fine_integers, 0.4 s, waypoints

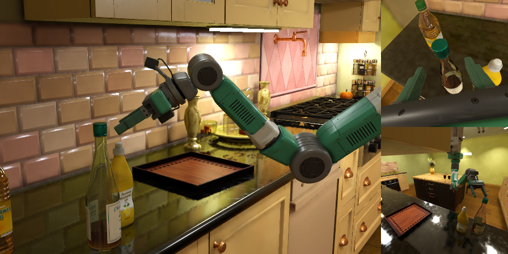R 585 410 294, 69 48 -55, 57 -82 0, 70. Camera -108 1158 491, 55 -81 -20, -83 -56 0
58515,40956,29415,-24199,-7588,-13092,7000

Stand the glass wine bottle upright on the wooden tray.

63142,44350,25704,-24148,-7554,-13168,5700
